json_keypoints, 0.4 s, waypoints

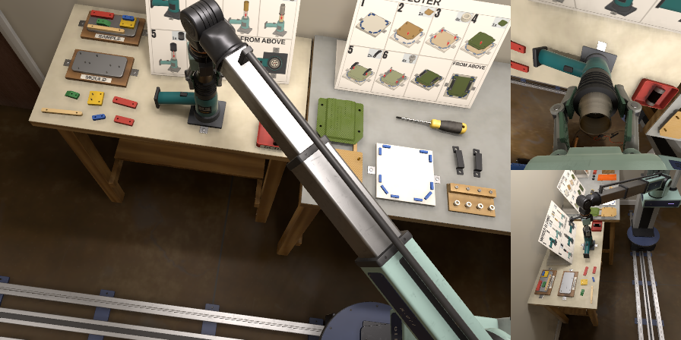R 703 -609 960, 1 -2 -100, -95 -30 -1, 58. Base. Camera 566 11 1860, -2 -40 -92, -99 -12 7
{"arm": {"points": [701.7, -606.4, 1079.9, 740.6, -597.3, 960.3, 666.2, -620.5, 959.7]}, "base": [0.0, 0.0, 0.000]}

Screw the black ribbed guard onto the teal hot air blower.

{"arm": {"points": [702.0, -606.9, 1079.8, 725.4, -634.4, 960.4, 679.9, -583.2, 959.3]}, "base": [-0.1, 0.0, 0.000]}
